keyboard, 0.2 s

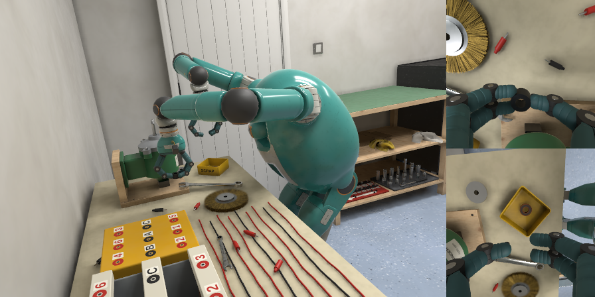R -103 322 1241, 0 100 1, 97 -1 26, 22, tips 0 -20 130, 12 19 131, -12 19 131. L -201 389 999, -1 100 0, -96 -1 -28, 14, tips 0 18 129, 12 -13 131, -12 -13 131. Base. Camera 1282, -3 29 96, 99 12 0

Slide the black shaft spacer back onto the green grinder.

L> a5 r36 w12 e21 x14
